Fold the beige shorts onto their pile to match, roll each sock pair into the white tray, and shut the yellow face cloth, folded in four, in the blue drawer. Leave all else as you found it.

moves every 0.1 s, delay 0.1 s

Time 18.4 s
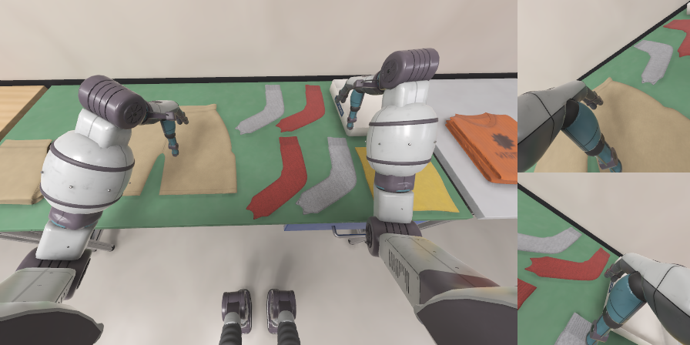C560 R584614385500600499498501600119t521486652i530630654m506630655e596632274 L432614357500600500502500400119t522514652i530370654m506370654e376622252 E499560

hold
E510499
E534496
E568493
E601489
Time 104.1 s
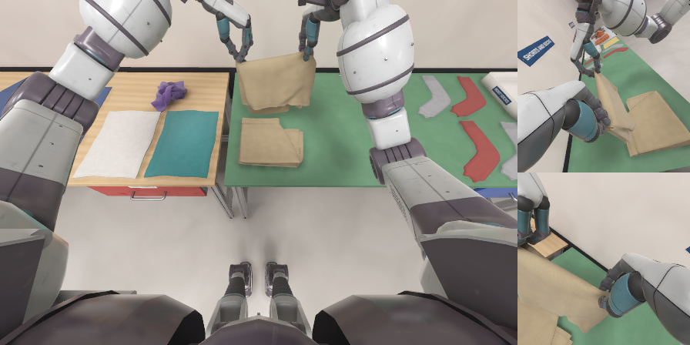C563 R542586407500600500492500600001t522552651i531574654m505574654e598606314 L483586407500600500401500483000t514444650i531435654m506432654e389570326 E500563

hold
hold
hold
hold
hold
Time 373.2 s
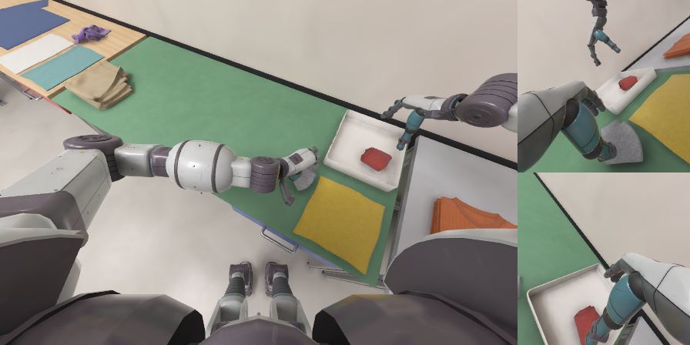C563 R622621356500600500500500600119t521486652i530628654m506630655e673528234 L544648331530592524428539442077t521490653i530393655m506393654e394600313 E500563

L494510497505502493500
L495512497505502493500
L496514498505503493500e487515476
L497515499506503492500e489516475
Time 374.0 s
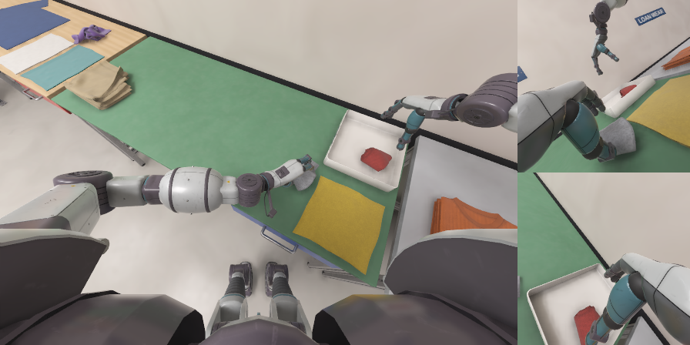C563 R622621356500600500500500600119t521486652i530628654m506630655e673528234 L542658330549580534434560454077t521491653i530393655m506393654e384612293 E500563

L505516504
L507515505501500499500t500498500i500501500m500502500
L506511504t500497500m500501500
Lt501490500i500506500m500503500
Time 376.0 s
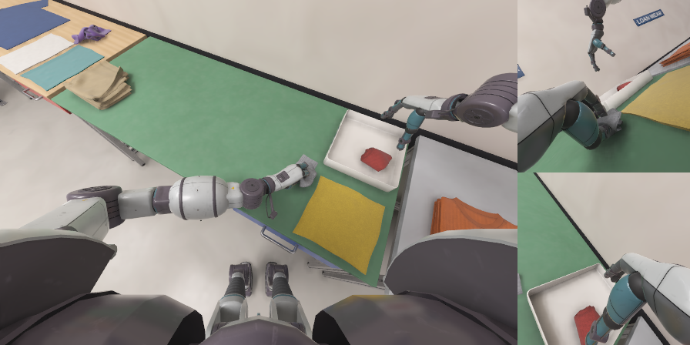C563 R622621356500600500500500600119t521486652i530628654m506630655e673528234 L545668332551579535435562456010t523453650i530424653m506421653e388621286 E500563

L500502500t501490497i499510497m500506499
L501502500t501487496i499511497m500506499
L501502500t502479492i500516494m501508497
Li500516494m501508497
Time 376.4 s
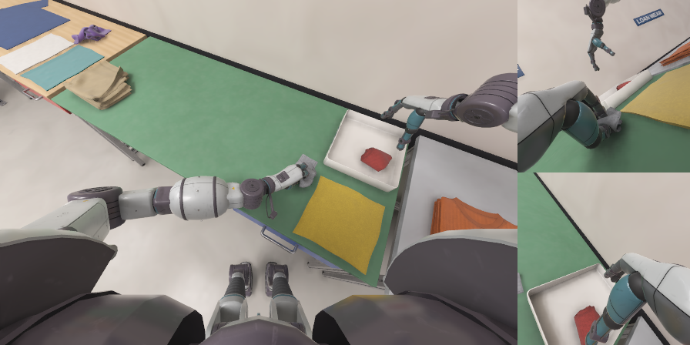C563 R622621356500600500500500600119t521486652i530628654m506630655e673528234 L545669332551579535435562456008t523452650i529425653m506424653e388622285 E500563

L500501500t502482493i500516495
Lt501484494i500514496m500507498
Lt501486495i500513496m500506498
Lt501482494i499515495m500507498
Lt502477491i499519493m500510497
Lt502476490m500510496
Lt502477491
Lt501479492i500518494m501509497
Lt501481493i500517494m501508497
Lt501482493i499516494
Lt500484494i499514495m500507497
Lt500486496i499512496m500506498
Lt500488496i500511496
hold
L501499501499500501500t500490497i500510497m501505498
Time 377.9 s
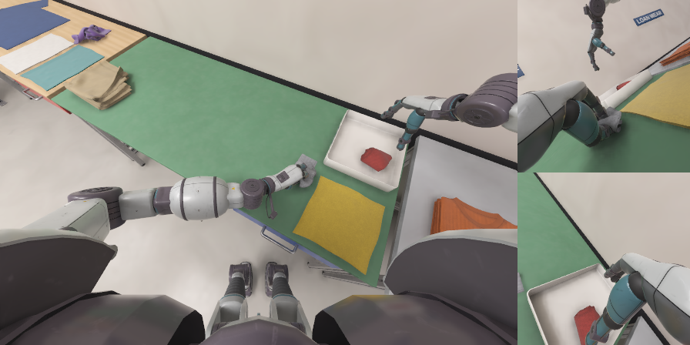C563 R622621356500600500500500600119t521486652i530628654m506630655e673528234 L545669332551579535435562456007t523453652i530426654m505426655e388622285 E500563

L502497501497500504500t500491497i500509497
L503495502496499506500t500492498i499508498e505481529
L503495503496499507500t500492498m500504498e507479531
L503495502495499507500t500493498i500507498e508479531
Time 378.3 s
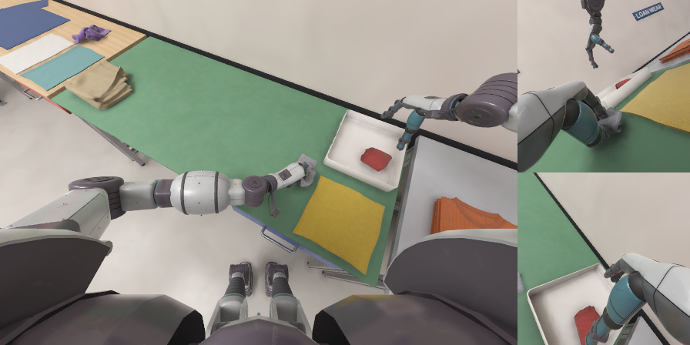C563 R622621356500600500500500600119t521486652i530628654m506630655e673528234 L546668332546583532432556453008t523454652i530427655m506426655e389618292 E500563

L503494502494499508500
L503493502494499509500t499494498i500505498m500503499
L503492503494499509500t499495499
L504493503493498509500t499496499i499504499m500502499
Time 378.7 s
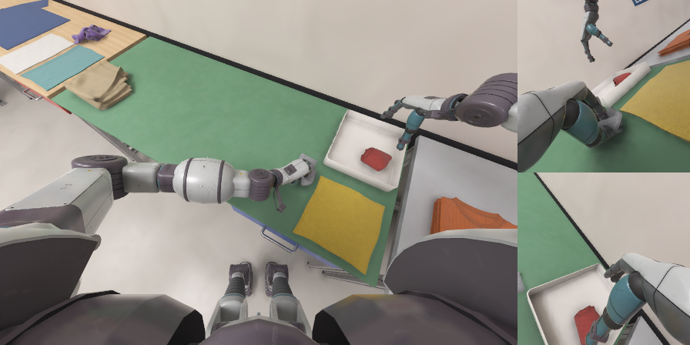C563 R622621356500600500500500600119t521486652i530628654m506630655e673528234 L547666333536589526427545448008t522455653i530427654m506427654e393609304 E500563

L505493504493498510500
L505493504492498510500
L504492505492498511500i500503499
L505492506491497511500t500496499m500502500e523472530
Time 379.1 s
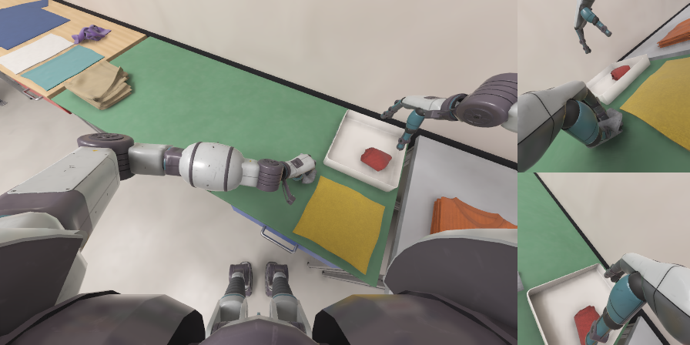C563 R622621356500600500500500600119t521486652i530628654m506630655e673528234 L548663334523596517424529442009t522456653i529428655m506427654e400601316 E500563

L506492506491497511500t500497499i500502499e525473529
L506493506491497511500e525475526
L506493506490497511500t500497499e526477523
L506492508490496511500m500501499e527477521
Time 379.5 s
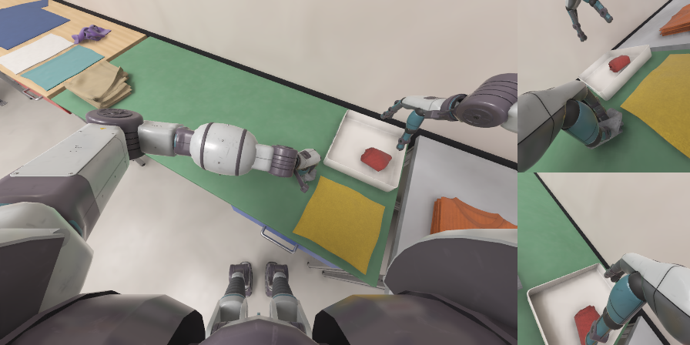C563 R622621356500600500500500600119t521486652i530628654m506630655e673528234 L549661336508600506424510436010t522457653i529427654m506427655e409591327 E500563

L506493509491496511500e528478519
L507496508491497511500t500496499
L507496509490497511500t500494498i500503499m500502499
L507497509490496511500t500493498i500504499
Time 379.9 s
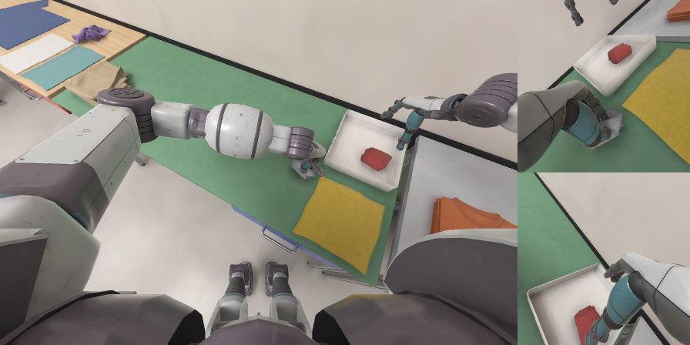C563 R622621356500600500500500600119t521486652i530628654m506630655e673528234 L551658339492599492427489432010t522457653i529428654m506427654e420582334 E500563

L506498509490496511500t500493498m500503499
L506500510490496510500t500492498i500505499
L506500510490496509500
L506501510490495509500i500504499
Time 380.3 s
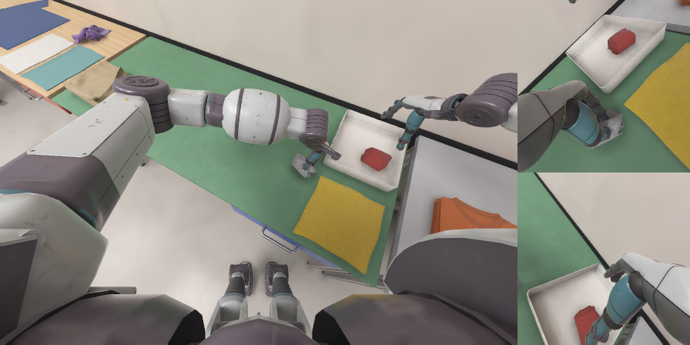C563 R622621356500600500500500600119t521486652i530628654m506630655e673528234 L553658342479595476435468431008t521456653i530429654m505427654e432577339 E500563

L505501511490495509500t501494498i500503499
L506502512491496508500t500496499i500502500m500501500
L506501512491496508500t500497500i500501500e526495503
L506502511491496508500t500497500
